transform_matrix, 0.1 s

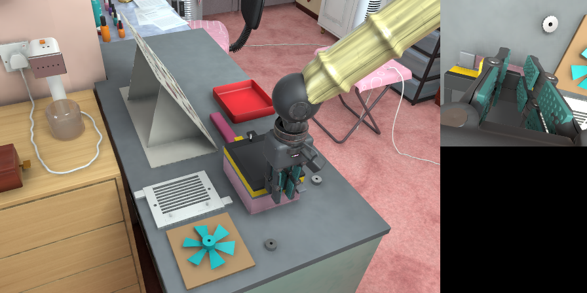R 628 -106 103, 0 1 -100, 39 92 1, 21. Base. Camera 331 394 705, 52 -55 -65, -71 -70 2
matrix: -0.920 0.391 0.001 0.628 0.391 0.920 0.005 -0.106 0.001 0.006 -1.000 0.103; gripper: 0.021
base: 0.000 0.000 0.000

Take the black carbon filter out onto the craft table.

matrix: -0.920 0.391 0.002 0.628 0.391 0.920 0.006 -0.105 0.001 0.006 -1.000 0.109; gripper: 0.000
